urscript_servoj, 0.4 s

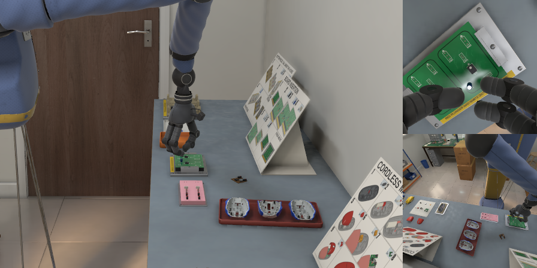R joints 102 6 -125 106 -53 2 -35, 642 98 842, 0 3 -100, -74 -67 -2, 14, tips 0 -18 158, 15 21 165, -15 16 160. Torso joints 742. Base. Camera 328 -2058 1554, 17 94 -29, 99 -17 2
servoj([1.7814, 0.1110, -2.1760, 1.8508, -0.9266, 0.0402, -0.6119])
rq_move(231)
set_thumb([0.000, -0.018, 0.158])
set_index([0.015, 0.021, 0.165])
set_middle([-0.015, 0.016, 0.160])
set_torso([0.742])
set_base([0.000, 0.000, 0.0000])

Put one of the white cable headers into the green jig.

servoj([1.7733, 0.3604, -2.1903, 1.9582, -0.8340, -0.0143, -0.4125])
rq_move(235)
set_index([0.015, 0.017, 0.160])
set_torso([0.744])
set_base([0.000, 0.000, 0.0009])
